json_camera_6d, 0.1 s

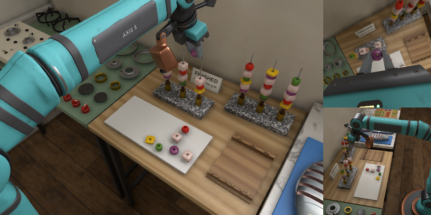R 105 -178 776, 32 46 83, 65 53 -55, 30. Camera 737, -6 -68 -73
{"arm": {"position": [0.105, -0.178, 0.776], "rotation": [0.693, -0.709, 0.128, 0.645, 0.531, -0.549], "gripper": 0.030}}

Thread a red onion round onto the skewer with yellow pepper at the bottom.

{"arm": {"position": [0.128, -0.190, 0.792], "rotation": [0.691, -0.712, 0.122, 0.645, 0.531, -0.550], "gripper": 0.028}}
